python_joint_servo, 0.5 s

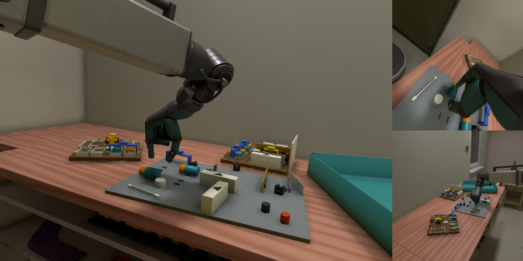R joints 44 79 190 34 -94 -115, 550 -348 77, 1 0 -100, 36 93 0, 17, tips 15 23 122, 15 72 123, 6 37 87, -8 32 78, -18 32 70. Torso joints 703. Base. Camera -6 -466 244, 98 7 -18, 8 -99 6
arm.servo_j([0.768, 1.382, 0.190, 0.594, -1.648, -2.010])
arm.gripper.move(0.017)
arm.move_thumb(0.015, 0.023, 0.122)
arm.move_index(0.015, 0.072, 0.123)
arm.move_middle(0.006, 0.037, 0.087)
arm.move_ring(-0.008, 0.032, 0.078)
arm.move_little(-0.018, 0.032, 0.070)
torso.move(0.703)
base.move(0.000, 0.000, 0.000)

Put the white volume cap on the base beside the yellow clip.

arm.servo_j([0.792, 1.352, 0.205, 0.548, -1.698, -2.120])
arm.move_index(0.014, 0.073, 0.123)
arm.move_ring(-0.008, 0.031, 0.077)
arm.move_little(-0.018, 0.032, 0.071)
